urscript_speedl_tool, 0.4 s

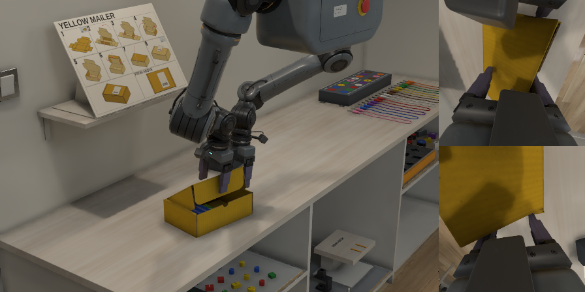R 50 882 2032, -9 99 -8, -68 0 73, 70. L -24 844 1935, -12 98 13, 67 18 -72, 80. Base. Camera 969, 0 35 94, 100 1 0

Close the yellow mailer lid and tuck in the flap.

speedl(in_tool([0.000, 0.000, 0.000, 0.00, 0.00, 0.00]), a=5) # right
rq_move(65) # right
speedl(in_tool([0.000, 0.079, 0.039, 0.07, 0.01, 0.00]), a=5) # left
rq_move(70) # left
set_base([0.000, 0.000, 0.000])
